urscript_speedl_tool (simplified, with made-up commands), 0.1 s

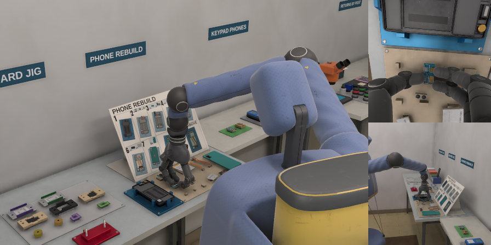R -19 924 1544, -1 100 0, -70 0 72, 14, tips 0 -21 159, 15 16 161, -15 16 160. Base. Camera 935, 0 40 92, 100 -1 0

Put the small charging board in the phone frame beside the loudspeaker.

speedl(in_tool([0.007, -0.001, -0.072, 0.00, 0.00, 0.00]), a=5)
rq_move(255)
set_thumb([0.000, 0.000, 0.000])
set_index([0.000, 0.000, 0.000])
set_middle([0.000, 0.000, 0.000])
set_base([0.000, 0.000, 0.00])
